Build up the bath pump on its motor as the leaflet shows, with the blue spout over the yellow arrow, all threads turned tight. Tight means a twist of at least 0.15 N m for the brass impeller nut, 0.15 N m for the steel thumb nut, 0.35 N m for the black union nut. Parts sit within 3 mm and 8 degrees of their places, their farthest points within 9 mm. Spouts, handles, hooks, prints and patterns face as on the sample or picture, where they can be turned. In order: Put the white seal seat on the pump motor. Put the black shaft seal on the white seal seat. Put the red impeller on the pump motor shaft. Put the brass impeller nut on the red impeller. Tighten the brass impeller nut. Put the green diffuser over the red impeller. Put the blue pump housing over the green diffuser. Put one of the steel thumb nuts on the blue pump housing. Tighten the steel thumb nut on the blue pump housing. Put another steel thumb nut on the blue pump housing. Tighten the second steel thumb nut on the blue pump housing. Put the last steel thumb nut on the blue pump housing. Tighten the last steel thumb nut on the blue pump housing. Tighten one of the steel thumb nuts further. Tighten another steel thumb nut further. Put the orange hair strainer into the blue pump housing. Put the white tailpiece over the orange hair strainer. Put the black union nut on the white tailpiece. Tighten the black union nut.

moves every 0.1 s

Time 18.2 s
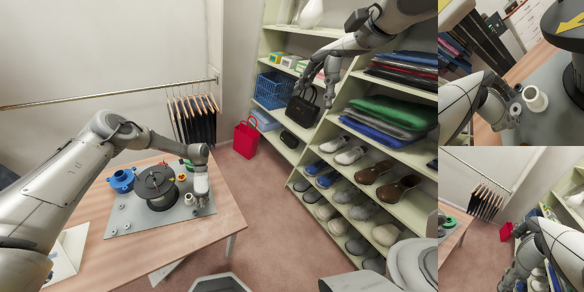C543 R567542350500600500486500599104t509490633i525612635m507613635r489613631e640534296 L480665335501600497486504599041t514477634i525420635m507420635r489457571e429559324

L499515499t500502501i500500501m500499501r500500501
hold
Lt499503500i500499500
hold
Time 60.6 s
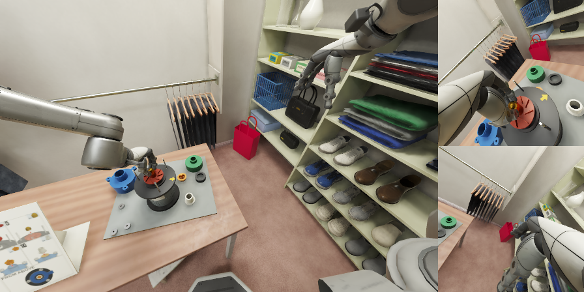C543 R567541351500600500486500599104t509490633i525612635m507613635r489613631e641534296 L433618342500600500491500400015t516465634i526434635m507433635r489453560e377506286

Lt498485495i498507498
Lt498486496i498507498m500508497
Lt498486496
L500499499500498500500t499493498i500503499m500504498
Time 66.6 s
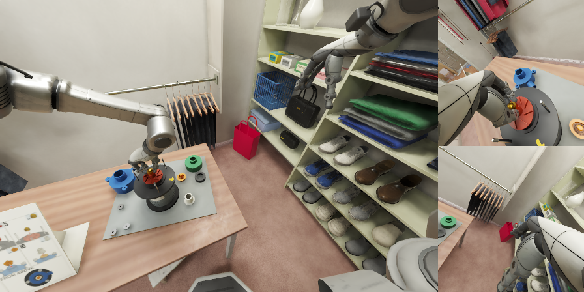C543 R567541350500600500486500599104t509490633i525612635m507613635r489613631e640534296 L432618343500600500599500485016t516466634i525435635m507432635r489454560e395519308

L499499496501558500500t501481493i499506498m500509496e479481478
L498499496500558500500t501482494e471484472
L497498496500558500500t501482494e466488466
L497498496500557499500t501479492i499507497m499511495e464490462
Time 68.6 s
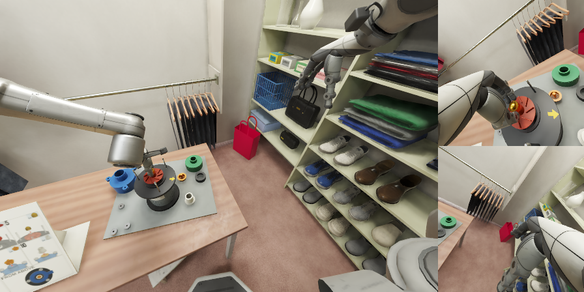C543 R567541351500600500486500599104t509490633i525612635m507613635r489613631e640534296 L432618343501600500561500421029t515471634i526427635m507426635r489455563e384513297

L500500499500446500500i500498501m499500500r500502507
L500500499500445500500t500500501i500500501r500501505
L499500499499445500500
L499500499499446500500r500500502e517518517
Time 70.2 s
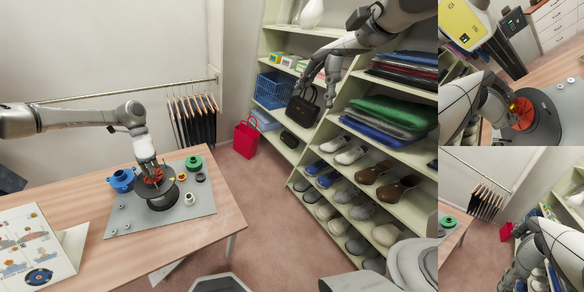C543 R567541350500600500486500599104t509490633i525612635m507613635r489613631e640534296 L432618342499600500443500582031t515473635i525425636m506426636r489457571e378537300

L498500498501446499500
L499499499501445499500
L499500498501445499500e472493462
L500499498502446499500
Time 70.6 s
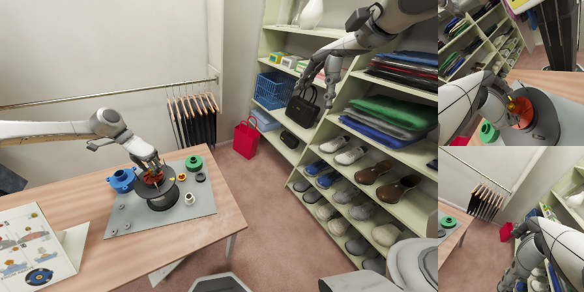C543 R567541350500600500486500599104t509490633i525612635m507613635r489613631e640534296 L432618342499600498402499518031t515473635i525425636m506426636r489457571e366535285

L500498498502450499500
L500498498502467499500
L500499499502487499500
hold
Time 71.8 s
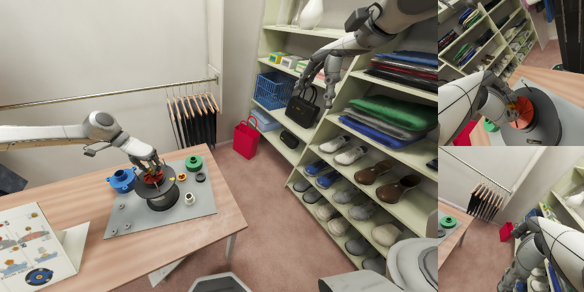C543 R567541351500600500486500599104t509490633i525612635m507613635r489613631e640534296 L432618342501600500402501520017t516465634i526433635m506431635r489456571e365536284

L500499499500556501500t501486495r500500497
L500498499500555501500t502479491i498511496m500512495r500500497
L500498499500556501500t503472488i498514495m499515494r500500497
L500499499500556501500t503471488r500500497
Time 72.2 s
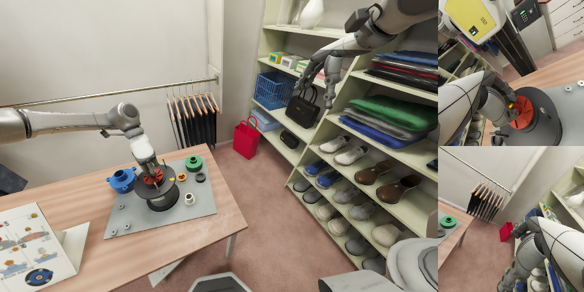C543 R567542350500600500486500599104t509490633i525612635m507613635r489613631e640534296 L431619342501600500446501584015t516464633i525435635m507432635r489456566e378538299

L501498499500556502500t503469486i498515494m499516493r500499497e538493530
L501498498501556502500t503470487i497514495m500515494r500499497
L501498498501556502500t502473489i497511496m500513495r500499497
L501498498500556501500t502476491i498509497m500511496r500499497
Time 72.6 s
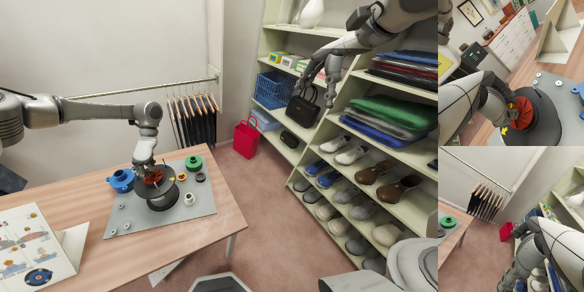C543 R567541350500600500486500599104t509490633i525612635m507613635r489613631e640534296 L431618343501600501522499597014t516465634i525436634m506433635r489455563e390534308

L501498498500556501500t501479492i499508497m500509496e522483511
L501498497500556501500t501482494i499506498m500507497r500499498
L500498497501556501500t500485495i499505498m500506497r500499499
L500498497501556501500t500487496i499504499m500505498
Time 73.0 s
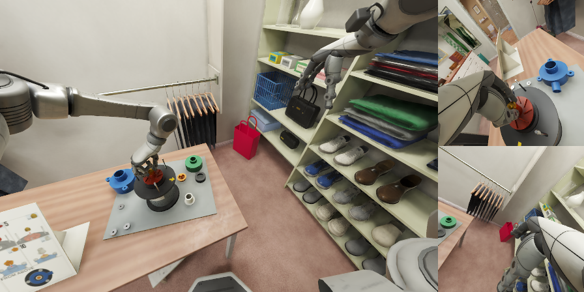C543 R567542350500600500486500599104t509490633i525612635m507613635r489613631e640534295 L432619343501600500585499552015t516465634i525435635m506432635r489454560e396528311

L500498496501556501500t500487496e500479494
L499499496500556501500t501483494i499506498m500507497e494477490
L499498496500556500500t501480494i499508498m500508497e489480486
L498498496500555500500t501480493i499508497m500509496e481482481
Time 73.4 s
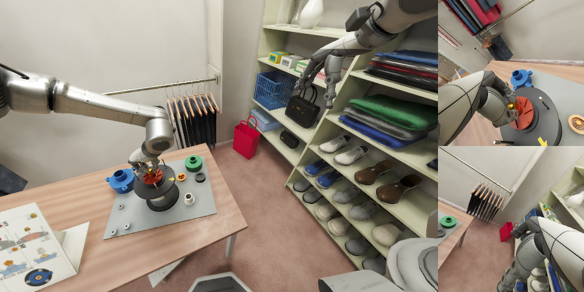C543 R567542350500600500486500599104t509490633i525612635m507613635r489613631e640534296 L432618343500600499597500476015t516465634i526435635m506432635r489454560e393519307

L498498496501556500500t501479492i498509497e475484476
L498499496501556500500t501480493i498508497e470486471
L497498496501556499500t501482494i498507498m500508497e465488464
L497498497500556499500t500482494e465490461
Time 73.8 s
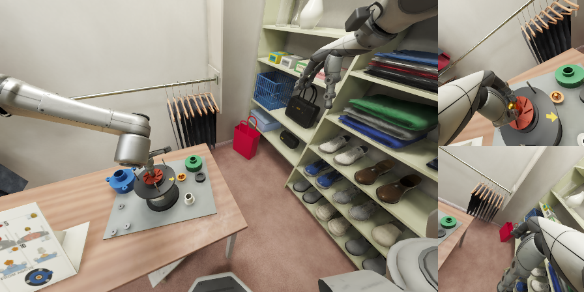C543 R567541350500600500486500599104t509490633i525612635m507613635r489613631e640534296 L432618343499600500551500414015t516465634i526435635m507432635r489454560e382513296

L497499497500556499500t500483494i499507498
L497499497500556499500t500483495m499508497e476488465
L497499497500552499500t500485495i499506498
L497498498501534499500t500485495m499508497
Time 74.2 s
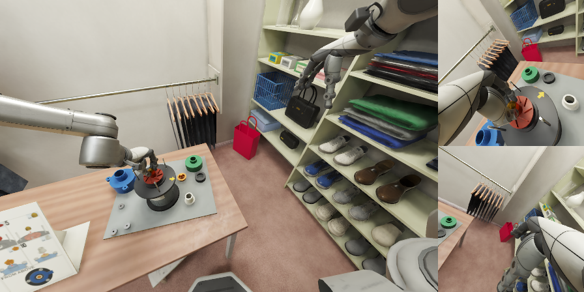C543 R567541351500600500486500599104t509490633i525612635m507613635r489613631e640534297 L432618342499600499484499401015t516464634i526435635m507431635r489454560e374508284

L497498499501514498500t500486496m500508497
Lt500487496
Lt500487496
Lt500490497i499505499m500506498
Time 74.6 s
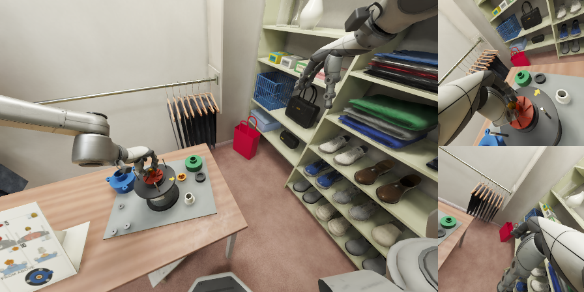C543 R567541351500600500486500599104t509490633i525612635m507613635r489613631e640534296 L432618342500600500464500407016t516465634i526434635m507431635r489454560e374506282

L498499499500498499500t500496499i500502499m500502499
L498499499500496500500t500501500i500499500m499500500
L498499499500494500500m500499500
L498499499500489499500t500501500i500499500
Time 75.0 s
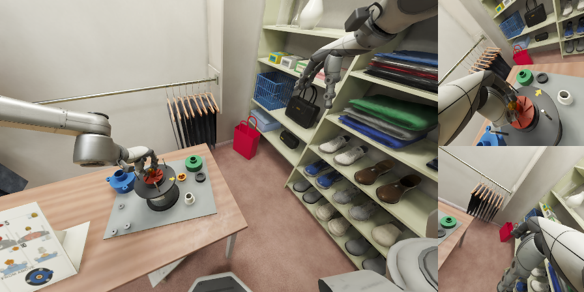C543 R567541351500600500486500599104t509490633i525612635m507613635r489613631e640534296 L432618343499600500470500405019t516467634i526432635m507430635r489454560e373507282

L499499498500471499500i500499500m500499500e499513508
L499500498500453500500t500502500i500497500m500497500
L501499499501444500500t499506500i499493500m500495500r500501503
L501499499501442500500t499506500r500501506e531512541
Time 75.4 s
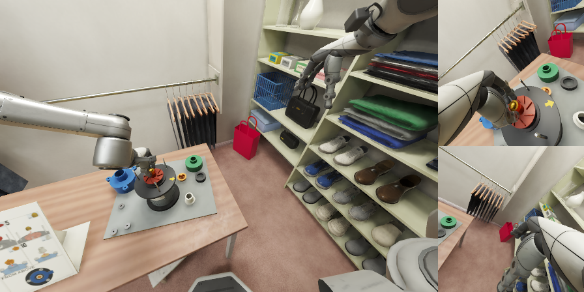C543 R567541351500600500486500599104t509490633i525612635m507613635r489613631e640534297 L432618343501600499524499403024t515469634i527429636m507427635r489454561e376513289

L501499499500442501500m500498500r500501506
L501499499500443501500i500499500r500501506
L501500499500442501500i500501500r500501505
L500500499500442500500r500501504e530517528
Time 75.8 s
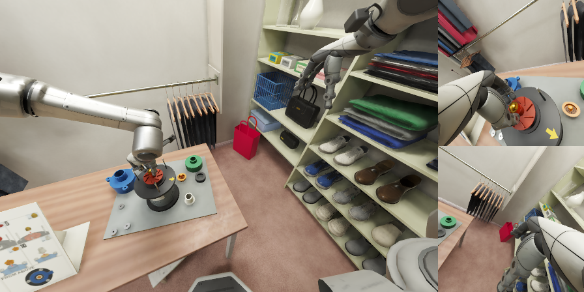C543 R567542351500600500486500599104t509490633i525612635m507613635r489613631e640534296 L432618343500600500592500461031t515473634i526425636m507425635r489456569e388519304

L500500499500442500500r500501503
L500500499500442500500
L500500499499442500500
L499500499499443500500
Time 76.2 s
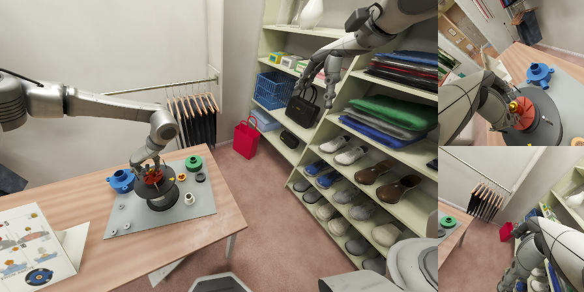C543 R567542350500600500486500599104t509490633i525612635m507613635r489613631e640534296 L432618342500600500591500541031t515473634i526426636m507425635r489457571e395526310

L498500499500443500500e499521504
L499500499501443500500
L499500499501442499500
L498500499500442499500
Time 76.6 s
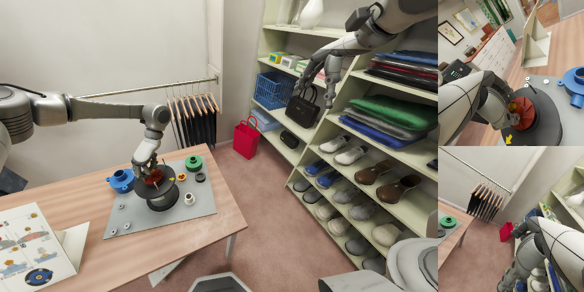C543 R567541350500600500486500599104t509490633i525612635m507613635r489613631e640534296 L432618342499600500532500595031t515473634i526426636m507425635r489457571e392534310

L497500499500443499500e478514487
L498500498500443499500
L498500498501443499500
L499500498501442499500
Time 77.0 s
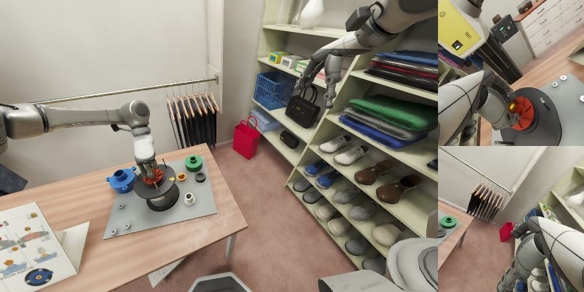C543 R567541350500600500486500599104t509490633i525612635m507613635r489613631e640534296 L432618342499600500453500588031t515473634i526426636m507425635r489457571e381539303

L498500498501442499500
L499499498501442499500
L499499498501442499500e468494461
L500499498501446499500
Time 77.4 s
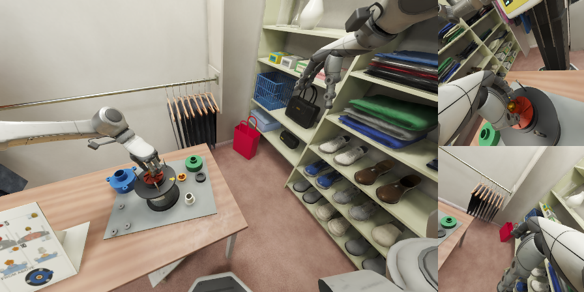C543 R567542350500600500486500599104t509490633i525612635m507613635r489613631e640534296 L432619342499600499403499526031t515473634i526426636m507425635r489457571e367539288

L500498499501465499500
L500499499502486499500
hold
hold
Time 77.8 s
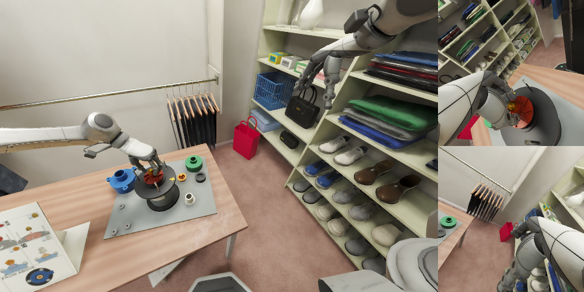C543 R567542351500600500486500599104t509490633i525612635m507613635r489613631e640534296 L431619342500600500400500505031t515473634i526426636m507425635r489457571e363537281

hold
hold
L500499498500500500500
L501499498
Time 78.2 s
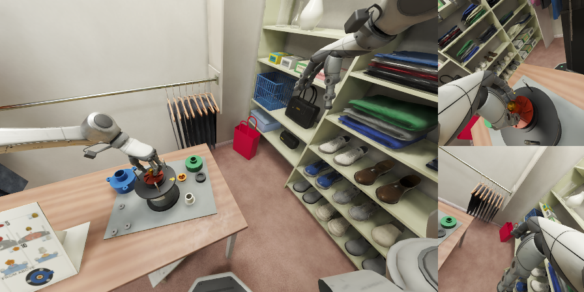C543 R567542350500600500486500599104t509490633i525612635m507613635r489613631e640534296 L432619342500600500400500505031t515473634i526426636m507425635r489457571e363537281

hold
hold
hold
hold
L499499498500502500500t500497500i500504500m500504500
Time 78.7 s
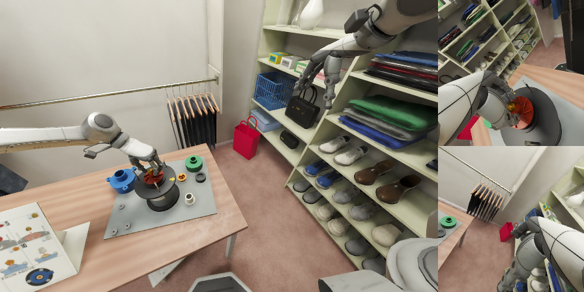C543 R567542351500600500486500599104t509490633i525612635m507613635r489613631e640534296 L432619342500600500400500505031t515473634i526426636m507425635r489457571e363537281

L499499498500505500500t501496500i500506500m500505500
L500500499500512500500m500505500
L500500500500522500500t501496500i500505500m500505500
L500500500500536500500m500501500
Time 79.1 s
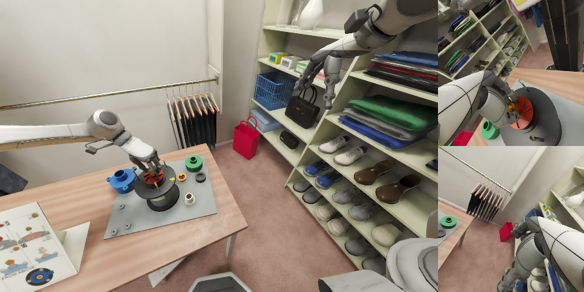C543 R567542351500600500486500599104t509490633i525612635m507613635r489613631e640534296 L432619342500600500404500528021t515468634i526432636m507430636r489457571e365538285

L499500500500548500500t500497501
L500499500500555501500t500498499i499503499m500503498
L500499500500556501500t501486495i498508497m499510496r500500498e539498540
L501499500500557501500t502475490i498513495m499515494r500500497
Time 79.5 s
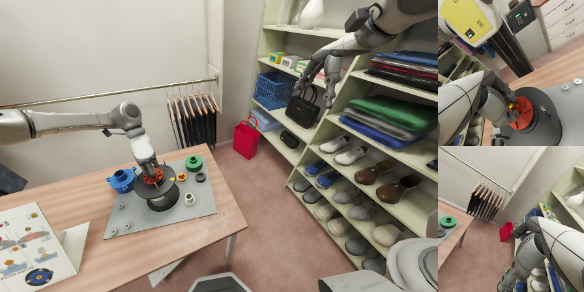C543 R567541350500600500486500599104t509490633i525612635m507613635r489613631e640534296 L431618342501600500451500587016t516466633i525435635m506432635r489457570e377540298

L501498499500556501500t503473489i498513495r500500497
L501498499500557501500t503468486i498515494m500516493r500500497
L502498499500557502500t503468486i497513495r500500497
L502497498501557502500t503469487r500500497
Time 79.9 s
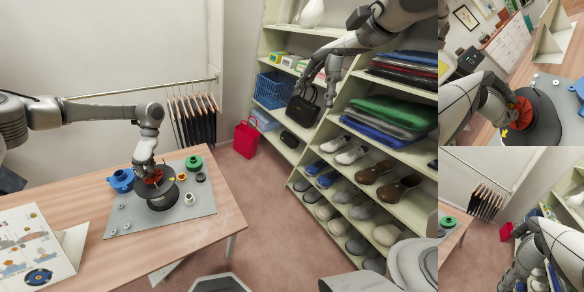C543 R567541350500600500486500599104t509490633i525612635m507613635r489613631e640534296 L431618343501600500529500596014t516465633i525438634m507433635r489456566e389537308

L502497498501556501500t502472489i498510497m499514494r500500497e521483511
L502498497500557501500t502477491i499508497m499512495r500499497
L502498496500557501500t501481494i499506498m499510497r500499497
L501498496500557501500t500486496i499503499m499507498r500499497
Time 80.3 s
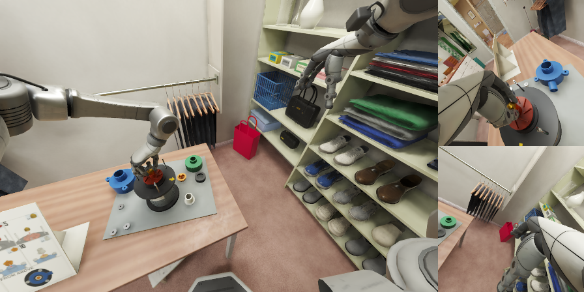C543 R567541350500600500486500599104t509490633i525612635m507613635r489613631e640534295 L432618343500600500589500546015t516466634i526437635m507433635r489456563e395530310

L501498496500556500500t500490497i499502499m499506498e501477495
L500498495500556500500t500493498i499500500m500504498r500499498e495478491
L500498495501557500500t499494499m500504499r500498499e488480486
L499498495501557500500t500490497i499503499m500505498
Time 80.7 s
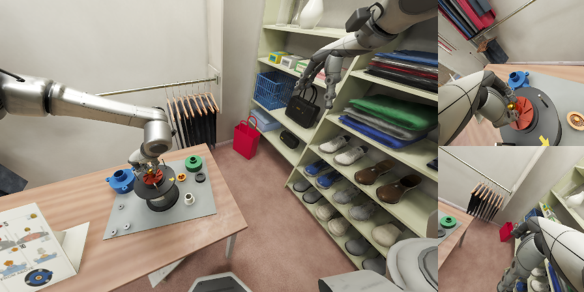C543 R567542350500600500486500599104t509490633i525612635m507613635r489613631e640534295 L432619343500600500595500468017t516467634i526435635m507432636r489454560e392521307

L499498495500556500500t500484495i499506498m499508497
L498499495500556500500t500485495
L498499496500556500500t500486495e466486465
L497498496500557499500t500485495i498506498m500509496e466488460
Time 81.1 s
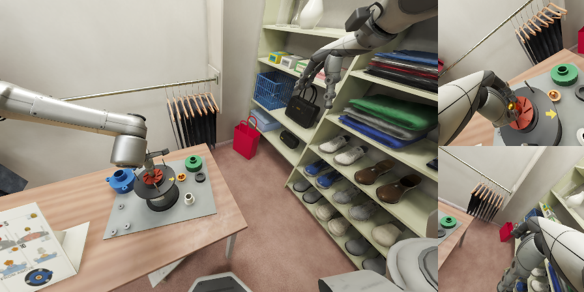C543 R567541350500600500486500599104t509490633i525612635m507613635r489613631e640534296 L432619343499600500543500410016t516466633i526436635m506432635r489453560e381515296

L497498496500557499500t500484495i498507498m500510496e466490458
L496498496500557499500t500483495e474487462
L496499496500553499500t500482494i498508497m500511495e490481475
L497498498501534498500t500483494
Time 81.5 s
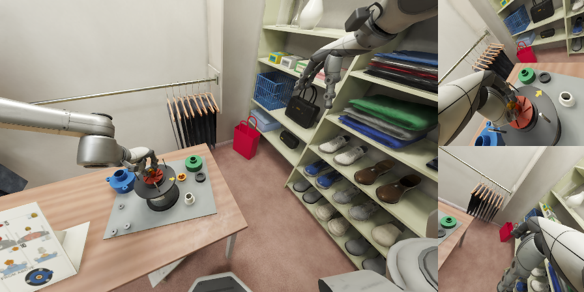C543 R567541351500600500486500599104t509490633i525612635m507613635r489613631e640534296 L432619342499600499469499405015t516464633i526435635m507431636r489453560e372509283

L497498499t500486495
Lt500486495i498508498m500511496
L497498499500500499500t500484495
Lt500483494i498508497
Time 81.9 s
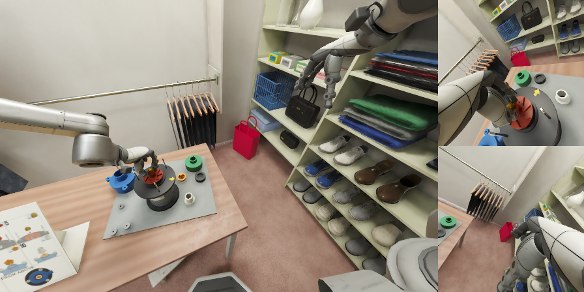C543 R567541351500600500486500599104t509490633i525612635m507613635r489613631e640534296 L432618342500600500464500407016t516465633i526435635m507432636r489453560e372508281

Lt500484495
Lt500488497i499506498m499508497
L497498499500498500500t500496499i500502500m500503499
L497498499500496500500t500501500i500500501m500499500
L498499498500493500500i499499500
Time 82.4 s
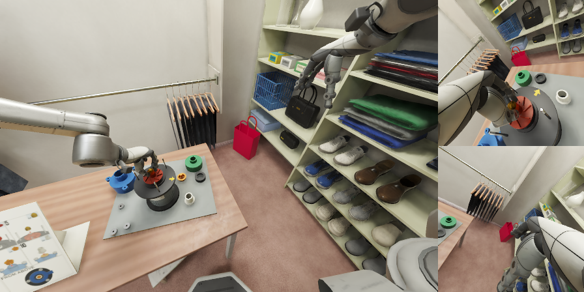C543 R567541351500600500486500599104t509490633i525612635m507613635r489613631e640534296 L432618342500600500465500406017t516466634i527435636m507431636r489453560e372508281

L498499498500489500500t500501500m500499500
L499500498500473499500i499500499
L500500499500456499500t500503500i499499500m500497500e507517521
L501499499501447500500t499506500i499494499m500494499r500501503
